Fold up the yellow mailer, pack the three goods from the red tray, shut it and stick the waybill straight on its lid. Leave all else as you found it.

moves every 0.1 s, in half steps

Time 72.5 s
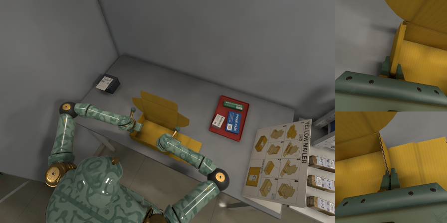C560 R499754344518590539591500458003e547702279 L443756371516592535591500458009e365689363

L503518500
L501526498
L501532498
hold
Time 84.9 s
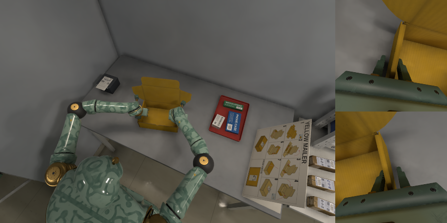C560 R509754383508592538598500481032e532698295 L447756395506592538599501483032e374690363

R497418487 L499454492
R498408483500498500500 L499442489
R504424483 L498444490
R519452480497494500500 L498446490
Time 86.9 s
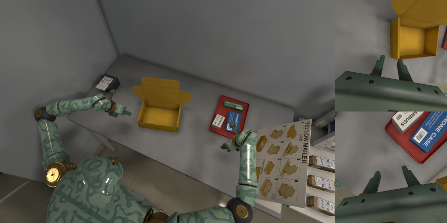C560 R576736330487596524584498554060e559689249 L430725377542589520586468461035e338686354

R585502435494472498500 L472482474493514486500e452506473
R585500435494472498500 L469482475493512486500e453508472
R578498440496474499500 L472482477495512488500
R549500463497484497500 L483490486496508492500
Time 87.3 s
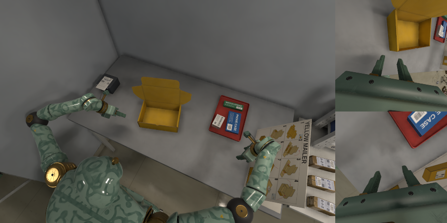C560 R593737317483597518573500569060e559689249 L424722372551585513579459455035e328689349

R519500487498494499500 L494496495
hold
hold
hold
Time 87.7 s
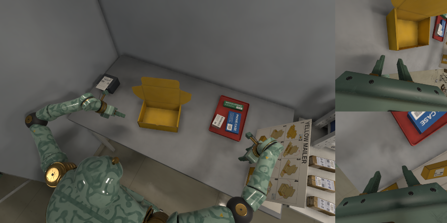C560 R594737317483597517572500570060e559688250 L424722372552585512579458455035e327689348

hold
R498498499 L500498497
L498498496
hold
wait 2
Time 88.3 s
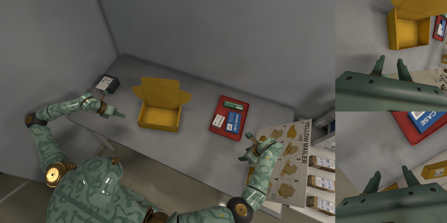C560 R593737317483597517572500570060e559688250 L423721372552585512579458455035e327689348

B501499501
B502496504
B505492509
B508487514
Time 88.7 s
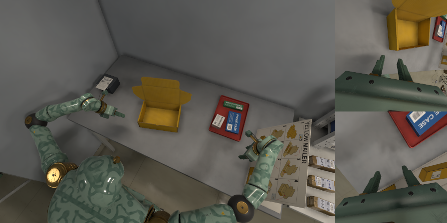C560 R594737320483597517571500571060e560688252 L423721372551585513580458456035e327689347

B511483519
B513479523
B516475527
B518473530
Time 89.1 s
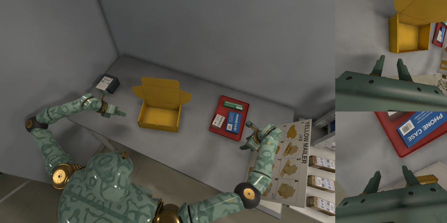C560 R598737332482597516566500575060e569688262 L424721374551585516582458461035e330689342

B519470533
B521468535
B522466538
B523466539
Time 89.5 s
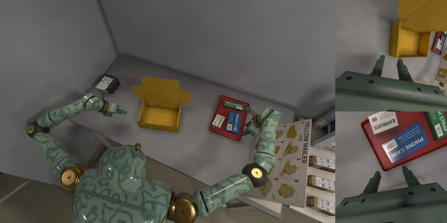C560 R602737353481597514558500581060e580688281 L425721376549585521586458470035e334689336

B523465539
B523465538
B523465538
B522467537
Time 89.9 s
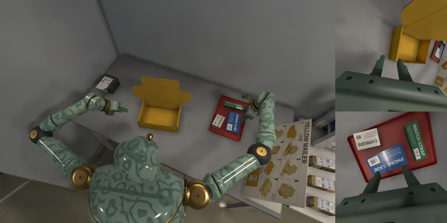C560 R604737379479597511547500588060e590688302 L426721380545585527589459481035e340689329

B520469535
B518472531
B517474529
B515478525
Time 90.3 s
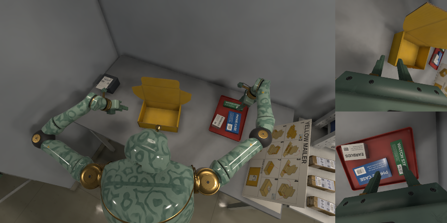C560 R604737398478597509539500592060e597688321 L426721383543585531590459489035e345689324

B512481521
L499498498 B509485516
B506489512
B504494507
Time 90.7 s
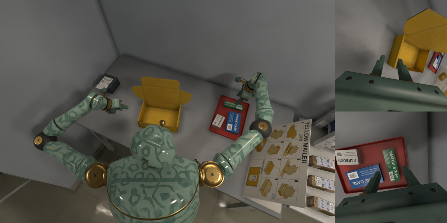C560 R603737407478597508535500594060e600688331 L426721384541585533591459493035e349689321

hold
hold
hold
hold
hold
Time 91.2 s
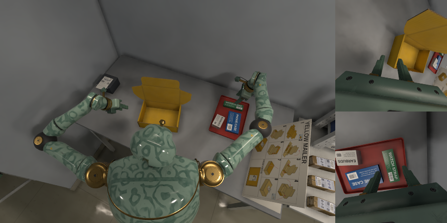C560 R603737408478597508535500594060e600688332 L426721384541585533591458493035e349689321

hold
R498538496500498500500
R495574494500496500500
R497580495
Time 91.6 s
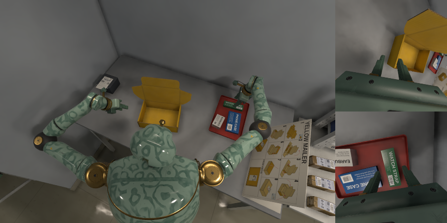C560 R602747407477597508533500594060e601692332 L426721384541585533591458493035e349689321

R499560498
R499546498
R499538498
R500522500
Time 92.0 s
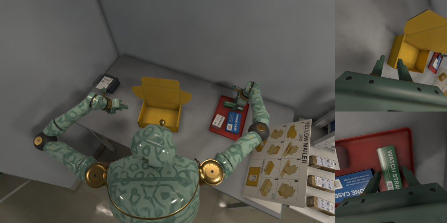C560 R602757407477597508533500594060e602697332 L426721384541585533591458493035e349689321

hold
R499498498
R501498497500500500479
hold
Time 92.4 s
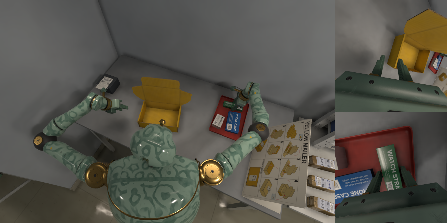C560 R602757407477597508533500594042e602697331 L426721384541585533591458493035e349689321

hold
hold
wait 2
R499476498
R499450498
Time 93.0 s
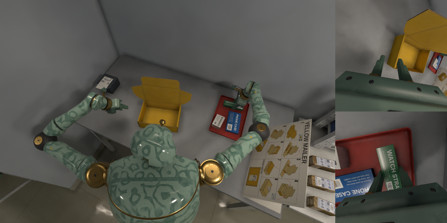C560 R602754407477597508533500594041e602697331 L426721384541585533591459493035e349689321

R500422500
R500404500
R500392500
R499398498
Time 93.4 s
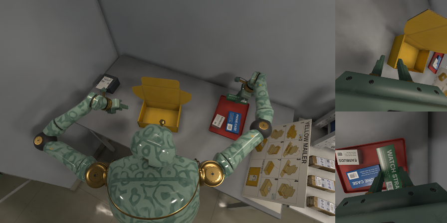C560 R602734407477597508533500594041e601689332 L426721384541585533591458493035e349689321

R499436498
R500476500
hold
hold
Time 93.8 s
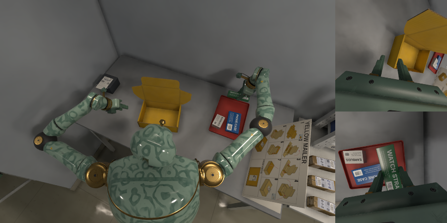C560 R602729407477597508533500594041e599685333 L426721384541585533591458493035e349689321

hold
hold
B498503497
B494513487
B488526473
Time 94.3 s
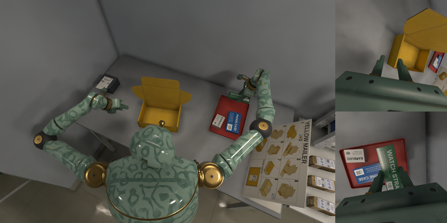C560 R603729403477597508535500593041e598685330 L426721384542585532591459491035e348689322

R496494495 B483536462
B480542457
B481541458
B484535464
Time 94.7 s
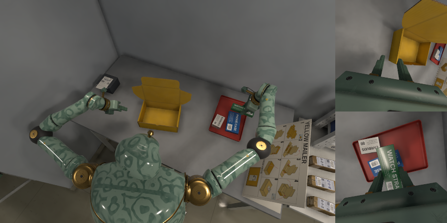C560 R603728379479597511547500588041e590685308 L425721381546585527589458480035e341689329

B489524475
B495511489
hold
hold
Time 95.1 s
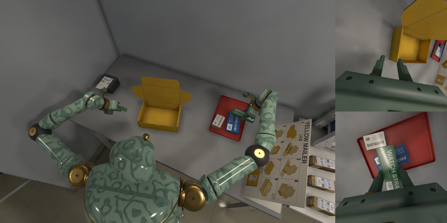C560 R602729373479597512549500587041e586685300 L425721381547585525588458477035e338689332

hold
hold
hold
hold
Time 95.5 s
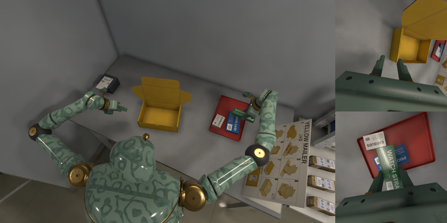C560 R602729373479597512549500587041e586685300 L425721381547585526588458477035e338689332

R469500497500516500500
R435498494500530500500
R419496493502536499500
R418498494500538500500
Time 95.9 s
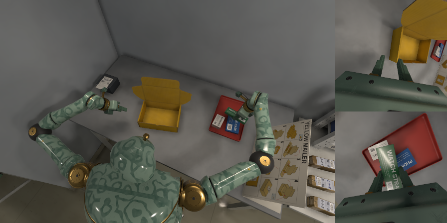C560 R592729372482597515563500577041e590686293 L425721381547585526588458477035e338689332

R419500496501538502500
R419498496501538502500
R422498494500538500500
R419500493500538500500
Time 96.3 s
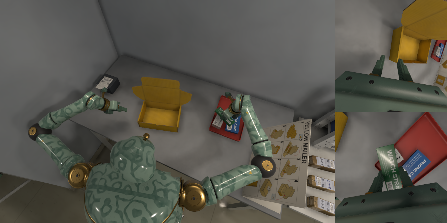C560 R575729371487597520582500557041e591688290 L425721381547585526588458477035e338689332

R422498494501536502500
R421498492501536502500
R422498494500538500500
R421500495500538500500
